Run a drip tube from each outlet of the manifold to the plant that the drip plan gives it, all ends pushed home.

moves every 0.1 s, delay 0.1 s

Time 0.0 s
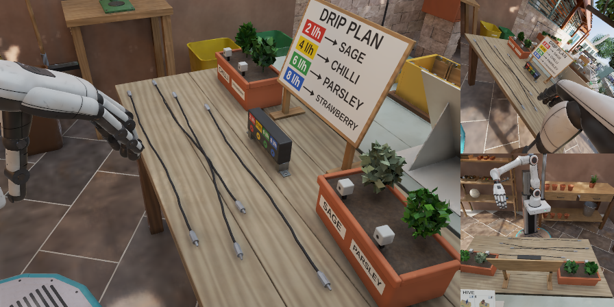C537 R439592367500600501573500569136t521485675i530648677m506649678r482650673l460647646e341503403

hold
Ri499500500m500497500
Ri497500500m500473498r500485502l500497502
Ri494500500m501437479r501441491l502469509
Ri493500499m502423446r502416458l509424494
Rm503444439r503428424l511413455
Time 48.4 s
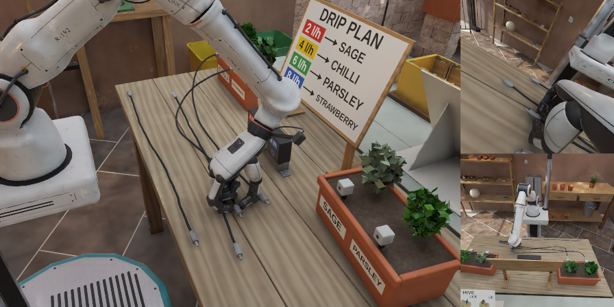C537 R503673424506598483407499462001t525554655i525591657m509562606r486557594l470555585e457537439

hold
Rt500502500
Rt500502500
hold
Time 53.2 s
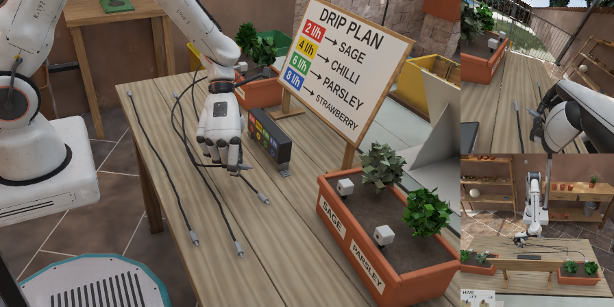C537 R504657446517598495493496400000t525558653i525588656m509563589r485561579l469559572e430517450

R499499516499475500500
R501500516500477500500
R510506516500481499500
R518511516500486499500
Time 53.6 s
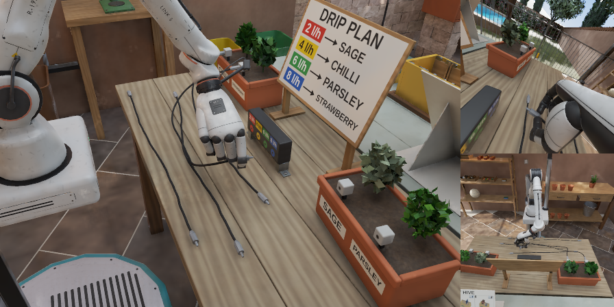C537 R504657453518598499525495403000t525558653i525588656m509563589r485561579l469559572e426515450

R520514513500493500500
R518512508
R510506503
R503501500
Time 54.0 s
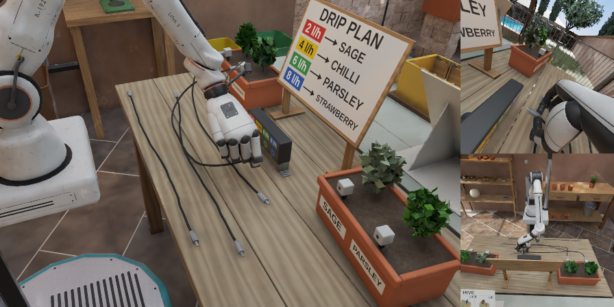C537 R513663459517598501538494408000t525558653i525588656m509563589r485561579l469559572e432520454

hold
hold
hold
hold
hold
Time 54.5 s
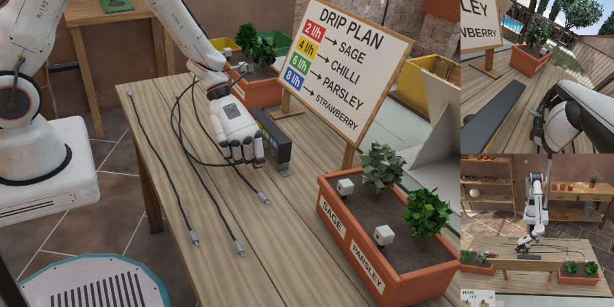C537 R513663459518598501537495407000t525558653i525588656m509563589r485561579l469559572e432520454

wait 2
R505498504499495502500
R509497508499491503500
R510498507499494503500
R508499503
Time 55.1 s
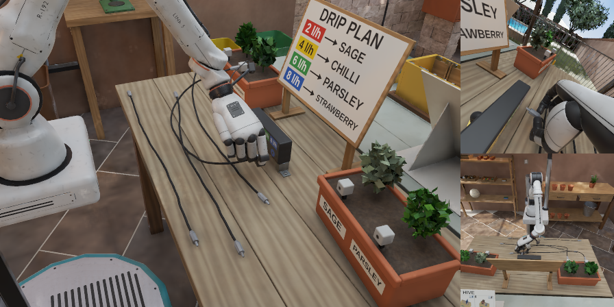C537 R516662461515599502545495411000t525558653i525588656m509563589r485561579l469559572e433520454

R507499502
R505499501
R504499501
R502499501
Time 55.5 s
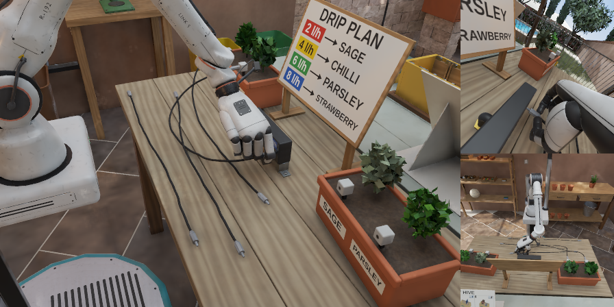C537 R519663462514599501545495411000t525558653i525588656m509563589r485561579l469559572e434521455

R501499500500499499500
hold
hold
hold
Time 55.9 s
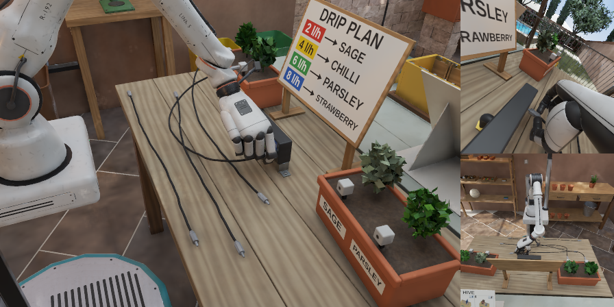C537 R519663462515599501545494411000t525558653i525588656m509563589r485561579l469559572e435522455

R501499501t502514493i503485493r500500501l501500501
R503499501t503518490i504481490
Rt503519490i504480490
R502499501r500501499
R502499501501501500500
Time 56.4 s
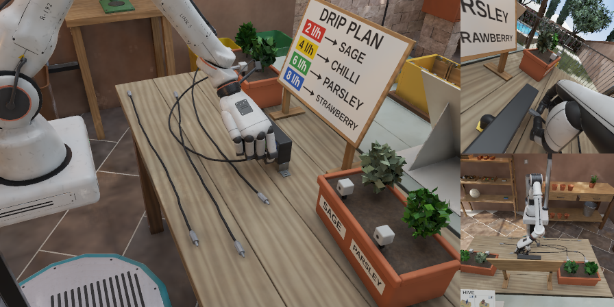C537 R520663462515599501545494411000t525559653i526587656m509563589r486561580l469559573e435522455

R502498501501502500500
R504498502502504501500m500501500
R507498503504506502500
R508498503505506502500
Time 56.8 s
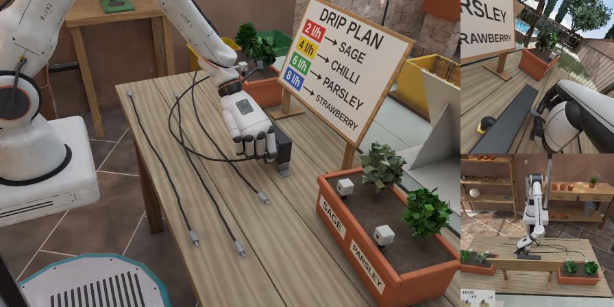C537 R520662463514599502542496409000t524559653i525587656m509564589r486561580l469559573e436522455

R508498504505505502500
R509498504505503502500
R509498502505500502500
R507498501505499502500
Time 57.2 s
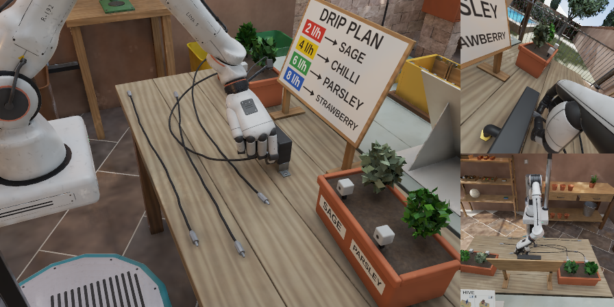C537 R522662464512599508534504406000t522560653i525588656m509564589r486561580l469559573e437523454

R506498502505499502500
R506498503
hold
hold
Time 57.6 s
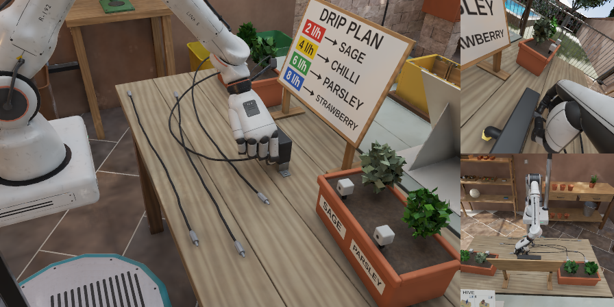C537 R522662464510599514533510406000t522559653i525587656m509564589r486561580l469559573e437522452

R501498501501498501500
R498499499
R498499499
hold
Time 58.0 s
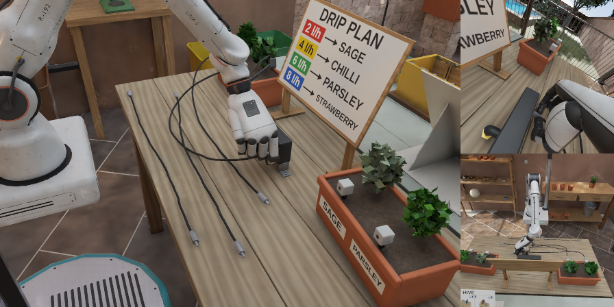C537 R522662464509599515534511407000t523559653i526587656m509564589r486561580l469559573e436521451

hold
Rt502510495i501490495
Rt499500500i500499500
Rt500499500i500501500
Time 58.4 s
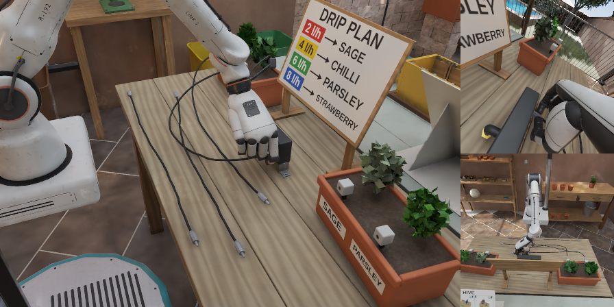C537 R522662464509599515535511407000t523559653i525588656m509564589r486561580l469559573e436521451

Rt500498500i500501500
Rt500498499i500501499
Rt500498500i500502500
Rt501487503i500506500m500498506r500497504l501498503
Rt501488501i499506500m500497510r500498504l500498504
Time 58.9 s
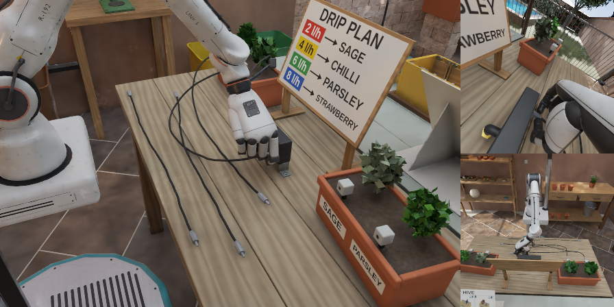C537 R522662464509599515535511407003t523554654i525592656m509564590r486561580l469559573e436521451

Rt501490501i499503500m500497511r500497509l501497508
Ri500498500m500500509r500500506
R498493498t501498500i500496500m500501506r500499504l500500505
R497483496i500496500m500501504r500500503l500500502
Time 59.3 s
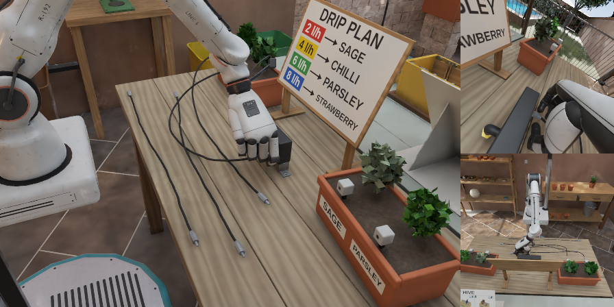C537 R521661464509599515535511407013t524543655i525593656m509562603r486558589l469556581e436521451

R492472492500502500500r500500503l500500503
R486465488499504500500r500500503
R481463481499509500500r500500503
R478468473499516500500r500499502l501499501
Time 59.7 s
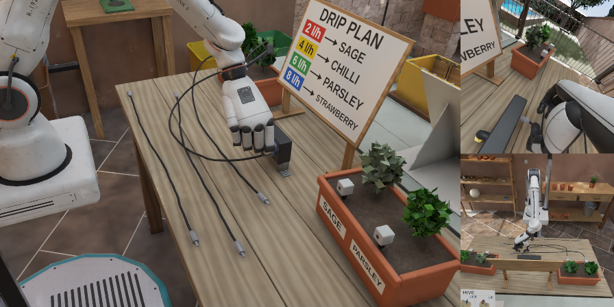C537 R516647459510599513528510405012t524543654i524591656m509562605r486558592l469556584e426513445

R481479469499521499500
R487491469498524499500
R491498469498526500500
R492501470498527501500
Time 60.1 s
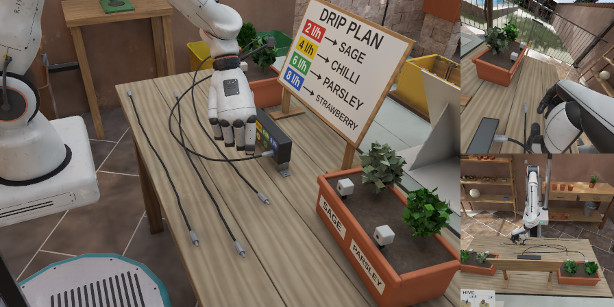C537 R510642447515598508499508400012t524543654i524591656m509562605r486557593l470555585e422511442

R493500470498527501500
R493501469498527501500
R493500469498526500500
R493501469497526500500
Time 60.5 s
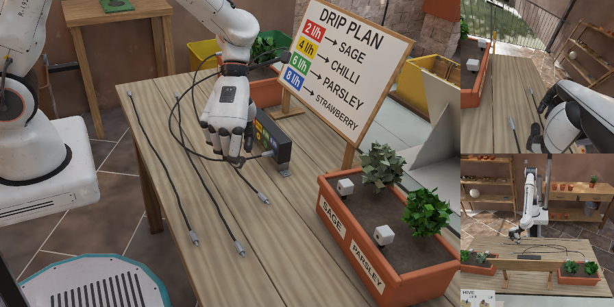C537 R507642434516599500460506409012t524543654i524591656m509562605r486557593l470555585e428513440

R493500470497526501500
R493500470498526501500
R493502469498526501500
R493506467498526501500
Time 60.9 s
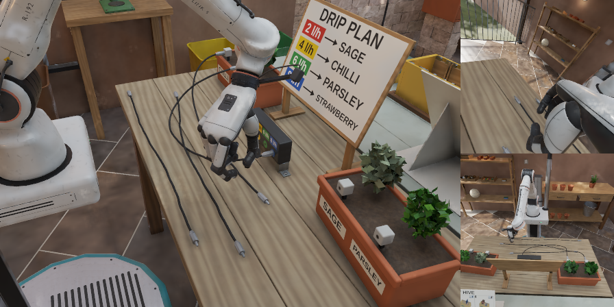C537 R504642420514599490428504431012t524543654i524591656m509562605r486557593l470555585e434516437

R494516467498523501500
R494528469499517501500
R493537473499511501500
R495538479500505500500
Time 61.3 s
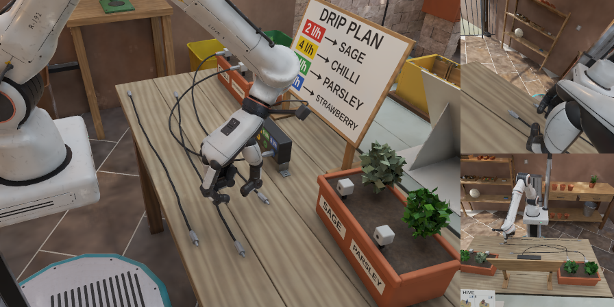C537 R501653405508598485409500458012t524543654i524591656m509562605r486557593l470555585e445524429

R496534485
R496528488500500500500
R497518493
R498507497
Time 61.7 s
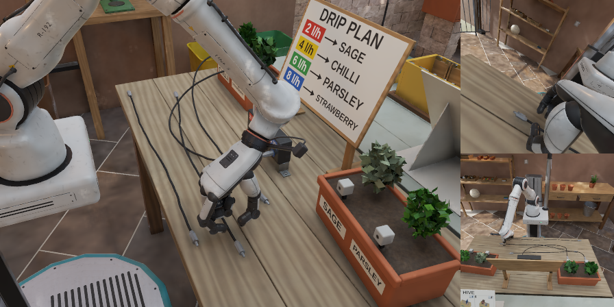C537 R499666400507599485409500459012t524543654i524591656m509562605r486557593l470555585e452530427

hold
hold
hold
R504504492500502500500
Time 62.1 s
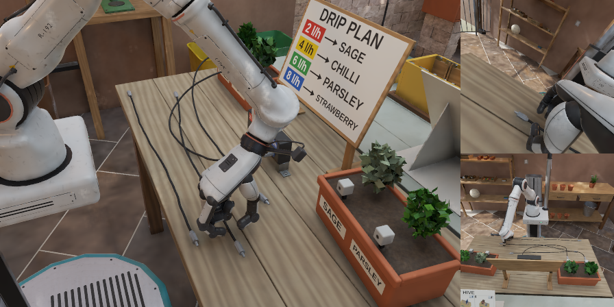C537 R499666400507599485409500459012t524543654i524591656m509562605r486557593l470555585e451529427

R507510485499505500500
R506515485500504500500
R503515491500502499500
R501509496
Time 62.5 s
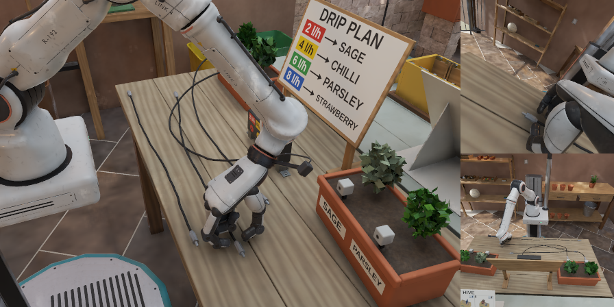C537 R502671395506599484407500464012t524543654i524591656m509562605r486557593l470555585e455534424

hold
hold
R499500500500500500500t500503499i500497499m500500499r500500499l500501498
Rt501506498i501494498m500500495r500500496l501501496
Rt501504499i501496499
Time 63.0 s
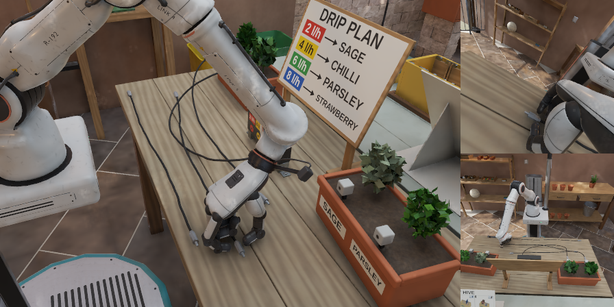C537 R502673394506598484407500464010t524544654i525590656m509562604r486557593l470556584e457535424

Rt500504499i500496499m500500495r500500496l501501496
Rt500503499i500496499m500500496r500500496l501501496
Rt499500502i500498502m500500506r500500504l500499504
Rt500501502i500498502
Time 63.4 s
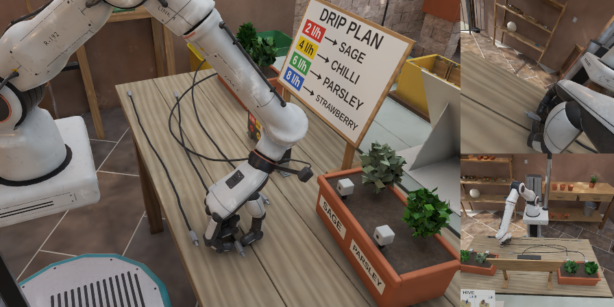C537 R502673394506598484407500464002t525549652i526584654m509562598r486557587l470557578e457535424

Rt500502502i500498502
Rt500503501i500496501
Rt500504500i501495500
R499499500t500502498i501497498m500500499r500500499l500500499
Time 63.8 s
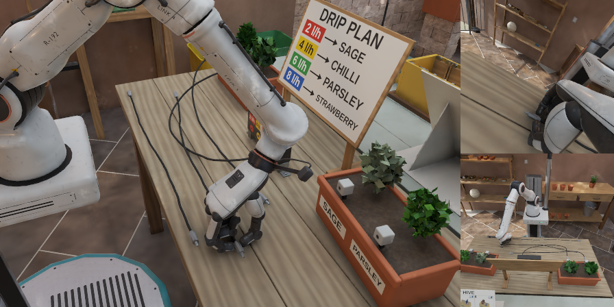C537 R502673394507598484407500464001t525550655i525583657m509562605r486557593l470555584e456535424

R499498500t500507496i501494496m500500496r500500496l500501497
Rt501510495i501490494m500499495l501501496
Ri501491495m500500495r500500496l501501496
Ri501492497m500500495r500500496l501501496
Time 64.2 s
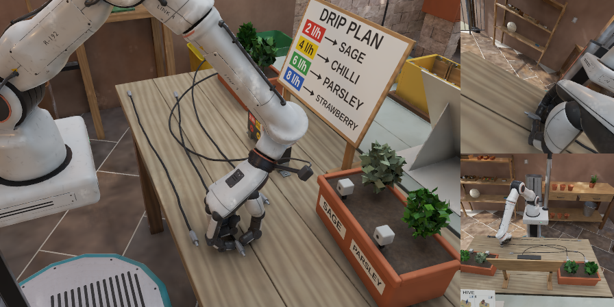C537 R502672394507598484407500464000t524551654i526582656m509561602r486557590l470556581e456535424

Rt501505498i501495498m500500495r500500496
Rt501504499i501496499m500500496r500501496l500501497
Rm500500496r500501496l500501497
R499498500m500500496r499501496l500501497
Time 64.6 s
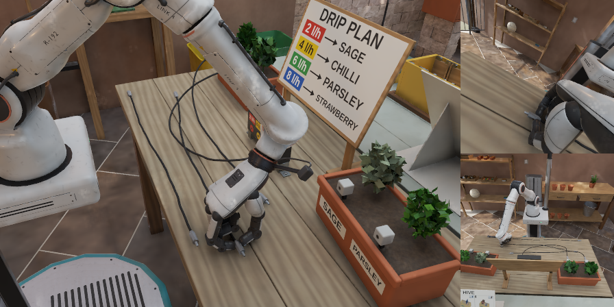C537 R502672394506598484407500464000t525551654i526582657m509561595r486558585l470557577e456535424

R499489500m500500496r499501496l500501497
R501478499500499500500
R505465496500494500500t501505498m500502498r500502498l500501498
R510457492500489500500m500502498
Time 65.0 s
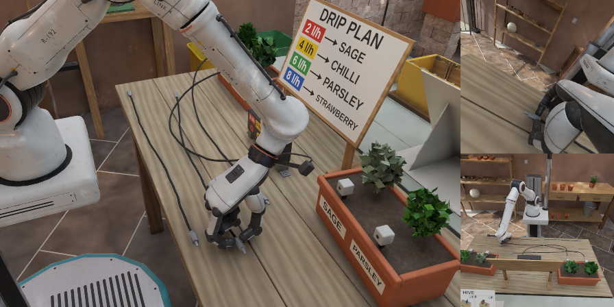C537 R503666394507598484407500462000t525551655i526582657m509562591r486558581l469559573e452530424

R515456489500484500500t501506497i501494497r500502499
R519458485499480500500t501507497i501493496m500501499
R522469483499477500500t501508496i501492495
R524481482499475500500t501509496i501491495r499501499
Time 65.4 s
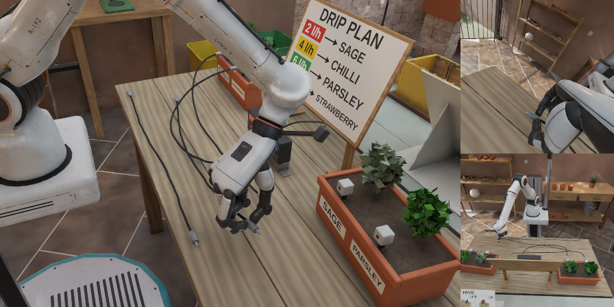C537 R509650389510599487418501443000t525551654i526582656m509564589r486560580l469559572e445523424

R526489481498474500500t502510495i502490495
R525492481498474500500
R525493481499474499500t502511496
R526494480499473499500
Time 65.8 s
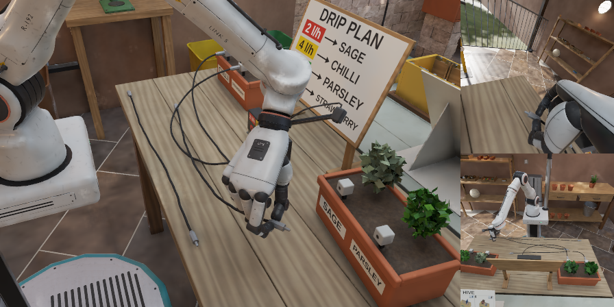C537 R520644382514599491445500416000t525552654i526581656m509564589r485561579l469559572e442521423

R525493480499474499500
R526493480499473499500
R525493481499474498500
R525493481499474498500
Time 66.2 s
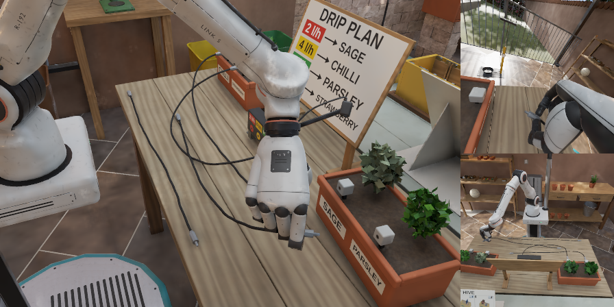C537 R533641372516599498487500401000t525552654i526581656m509564589r485561579l469559572e438518418

R525494482500475499500
R524495484500478499500
R523500490499484498500
R520504497499491498500
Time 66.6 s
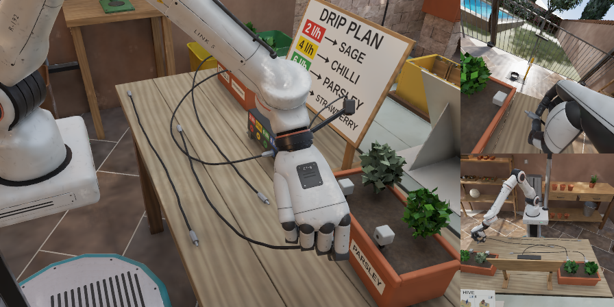C537 R544639365516599504521500402000t525552654i526581656m509564589r485561579l469559572e439519414

R511504500
R503501500
Rt500508496i501491496
R499499500500500499500t500505498i501495498
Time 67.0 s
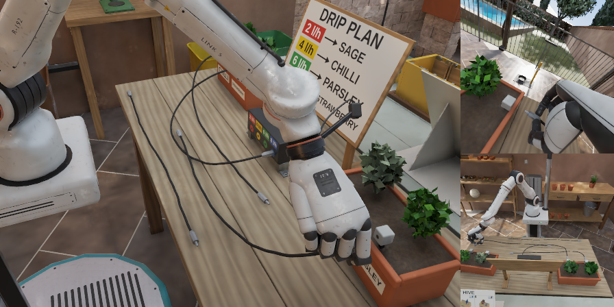C537 R548641365517599504526500404000t525552654i526581656m509564589r485561579l469559572e440521413

Rt500504498i501496498
hold
hold
hold
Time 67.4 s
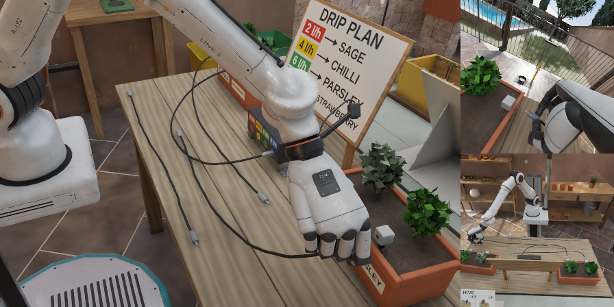C537 R548641365517598504526500404000t525551654i526582657m509564589r485561579l469559572e440521413

hold
hold
hold
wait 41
R504498502499500502500
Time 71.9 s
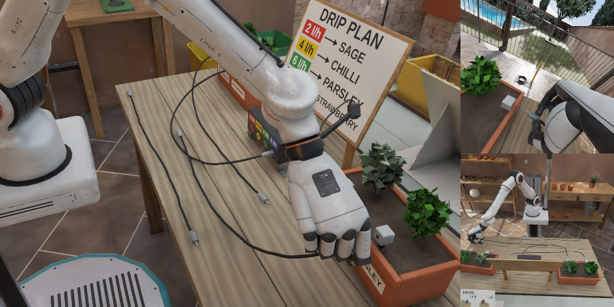C537 R548641365517598504526500404000t525551654i526582657m509564589r485561579l469559572e440521413

R509498503499500504500
R511498504499500506500t501505498i500495498
R511498505498500505500t501506497i501494497
R510498505499499503500t501507497i501493497
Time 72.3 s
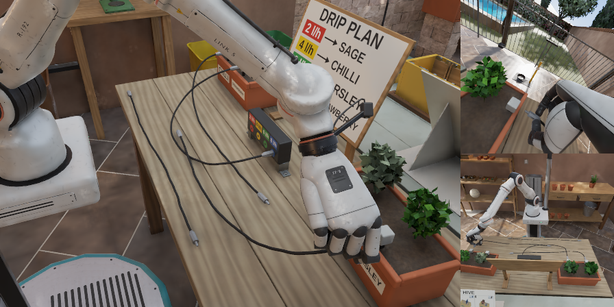C537 R553641366510599502526500404000t525552654i526582657m509564589r485561579l469559572e445525414

R507498503t501509496i502492496
R506498502i502491495
R505499502i501492496
R504499502t500504498i500495498
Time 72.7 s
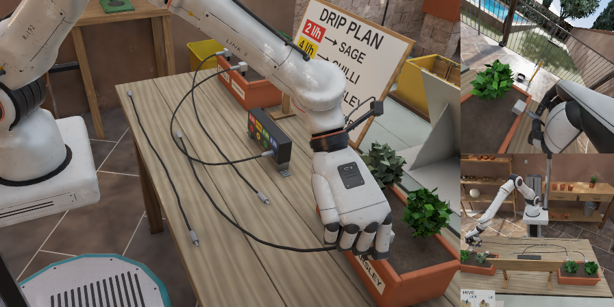C537 R555641367509600503527500404000t525552654i526582656m509564589r485561579l469559572e447526414

R503498501
Ri501496498
hold
Rt501505498i501494497
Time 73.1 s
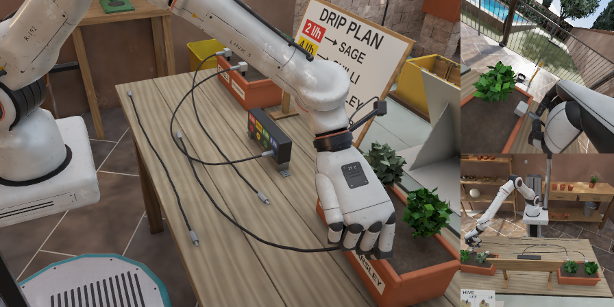C537 R557641367509600503527500404000t525552654i526582657m509564589r485561579l469559572e448527414

Rt501506498i501493497
Rt502509496i502491495m500500501
R501499501t502516493i503485492r500500501l501499501
R502499502t503521489i504480488l501500501
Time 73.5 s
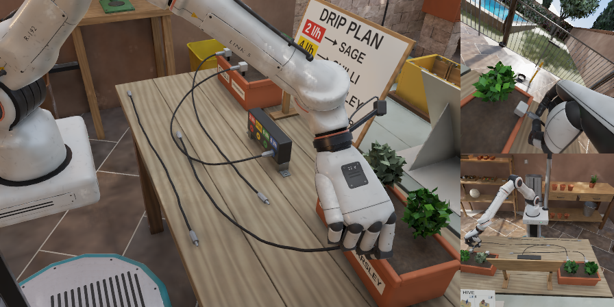C537 R557641367509600503527500404000t525552654i526581656m509564589r485561579l469559572e448527414

Rt503521489
R501498501t504521489i504479488r500501499l500500499
R502498501m500500499l500500499
R503498502500501500500
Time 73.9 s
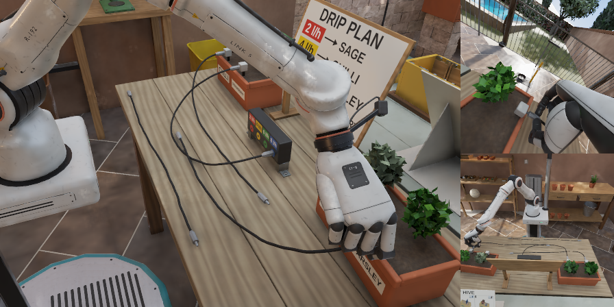C537 R557641367509600503527500404000t524554654i526581656m509564590r486561580l469559572e449528414

R504498503501502500500
R506498503503503501500
R507498503505504502500
R508498504505503502500
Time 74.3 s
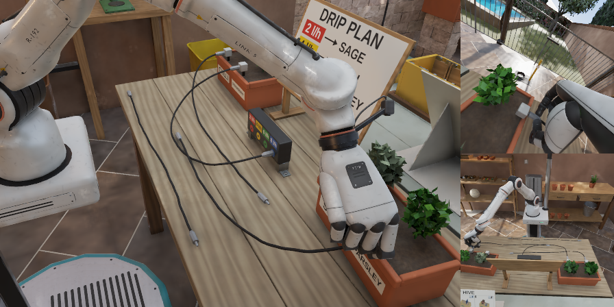C537 R558641368508600505523503403000t523554654i526581656m509564589r486561580l468559572e450529414

R509498503505501501500
R508499501505500501500
R506499501505499501500
R506499502505499501500t505521489
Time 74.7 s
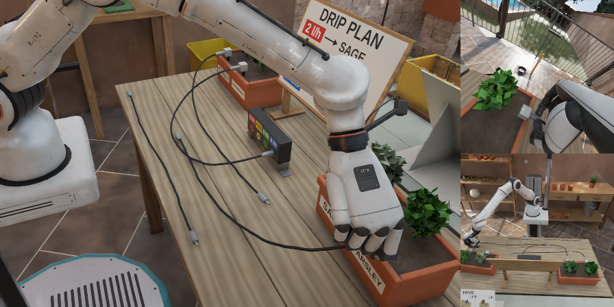C537 R560640368506599514520512403000t522554654i526581656m509564589r486561580l468559572e452532412

hold
hold
R505499503
hold
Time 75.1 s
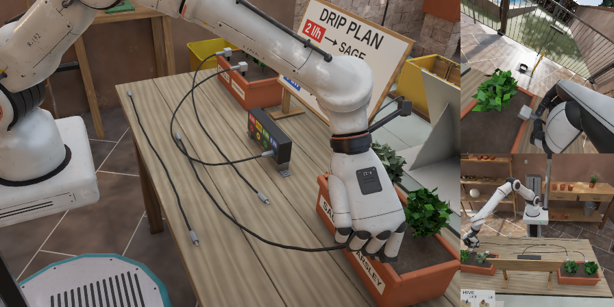C537 R560640369506598516520515403000t522554654i526581656m509564589r486561580l468559572e452532411

R504499503
R501499502
R497499501
hold
hold
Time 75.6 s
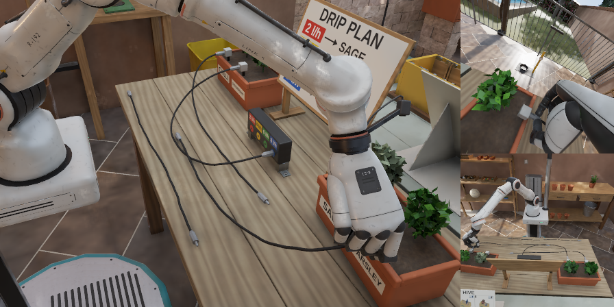C537 R559640369506598516520515403000t523554654i526581656m509564589r486561580l468559572e451531411

R499499501
hold
Rt503516492i503484491
Rt501506497i501494497
Rt500499500i500501500
Rt500499500
Rt500498500i500501500
Rt500498500i500502500
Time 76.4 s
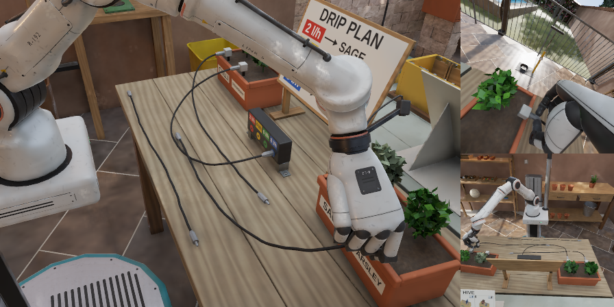C537 R559640369506598516521515403001t523551654i525583657m509564589r486561580l468559572e451531411

Rt500494500i499505499m500499503r500499502l500499502
R498499500t501490501i499508499m500499508r500500505
Rt501493500m500497511r500497508l501497507
Ri500503500m500498510r500499504l501499504
Ri500500501m499500508r500496506l502498507
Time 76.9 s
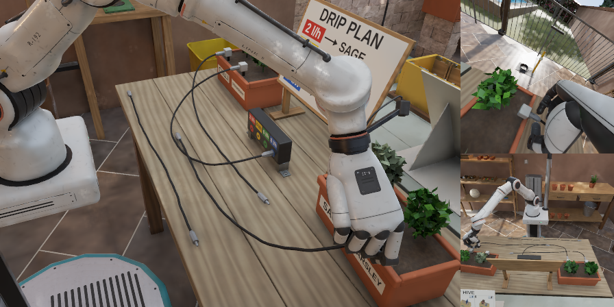C537 R559640369505598516521515403012t524543655i525591656m509561598r486559586l469557577e451531411

Rr500498507l501499506
R499497500m500501503
R498488498r500500503
R494479498500502500500r500500501l501500501
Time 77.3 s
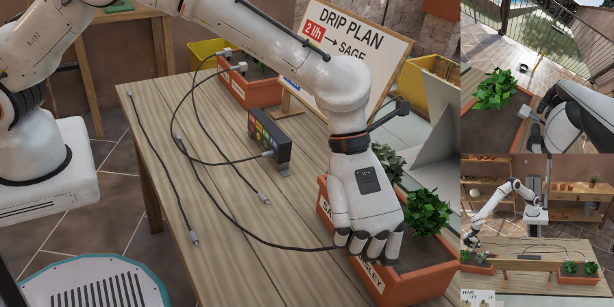C537 R559640369505598516521515403012t524543654i525591657m509562604r486557593l470555583e451531411

R479481505500509500500m500500501
R464490514499516500500
R454498521497521500500
R450504523497524501500
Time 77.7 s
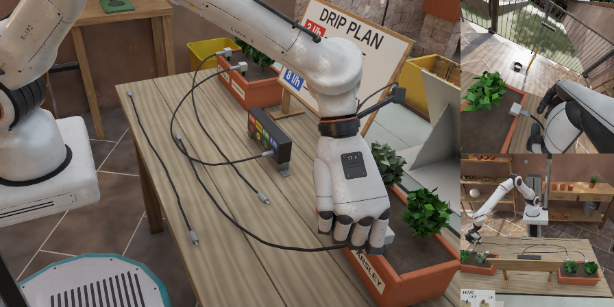C537 R549633372509599514504514401012t524543654i525591657m509562605r486557594l470555584e443522415

R448507524498526501500
R449507524498526502500
R448507525498526503500
R449507525498525503500
